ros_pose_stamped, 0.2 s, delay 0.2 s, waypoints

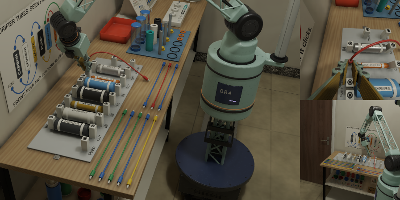R 291 -703 91, -49 5 -87, 11 99 -1, 13. Base. Camera 1765 -29 1075, -79 -18 -59, -26 96 5
pose: {position: {x: 0.2906, y: -0.7027, z: 0.0914}, orientation: {x: -0.053, y: -0.966, z: -0.011, w: 0.254}}
gripper: {position: 0.0134}
base: {forward: 0.0000, left: 0.0000, turn_left: 0.000}

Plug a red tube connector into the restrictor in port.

pose: {position: {x: 0.2913, y: -0.7026, z: 0.0931}, orientation: {x: -0.052, y: -0.966, z: -0.011, w: 0.254}}
gripper: {position: 0.0217}
